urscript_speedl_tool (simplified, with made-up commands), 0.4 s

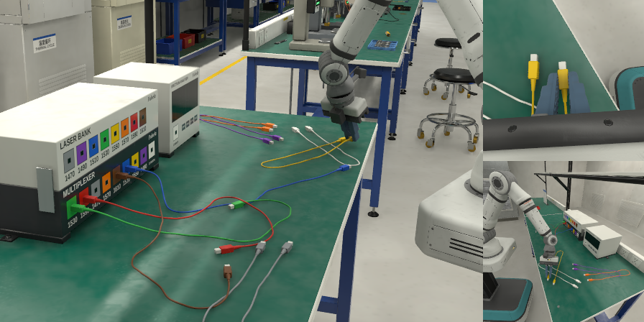R 305 489 1690, 33 87 37, 75 0 -66, 11. Base. Camera 521, 1 32 95, 100 -3 0

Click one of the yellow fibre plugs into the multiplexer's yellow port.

speedl(in_tool([-0.152, -0.037, -0.176, 0.43, 0.01, -0.76]), a=5)
rq_move(254)
set_base([0.000, 0.000, 0.000])
